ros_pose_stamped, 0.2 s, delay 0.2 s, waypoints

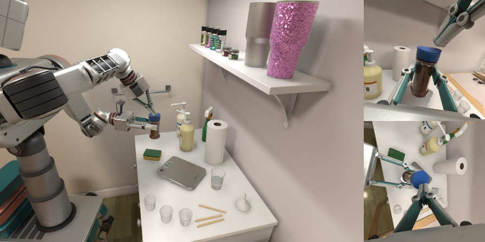R 582 76 363, 43 27 -86, 80 33 50, 0. L 582 98 284, 99 -12 -5, -12 -99 0, 41. Camera 715 -754 760, -1 88 -47, 100 2 2
right_pose: {position: {x: 0.5817, y: 0.0758, z: 0.3630}, orientation: {x: 0.527, y: 0.808, z: 0.237, w: 0.112}}
right_gripper: {position: 0.0000}
left_pose: {position: {x: 0.5816, y: 0.0980, z: 0.2845}, orientation: {x: 0.725, y: -0.044, z: 0.686, w: 0.042}}
left_gripper: {position: 0.0415}

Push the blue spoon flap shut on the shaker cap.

right_pose: {position: {x: 0.5817, y: 0.0759, z: 0.3420}, orientation: {x: 0.528, y: 0.808, z: 0.238, w: 0.112}}
right_gripper: {position: 0.0004}
left_pose: {position: {x: 0.5813, y: 0.0980, z: 0.2853}, orientation: {x: 0.724, y: -0.045, z: 0.687, w: 0.041}}
left_gripper: {position: 0.0320}
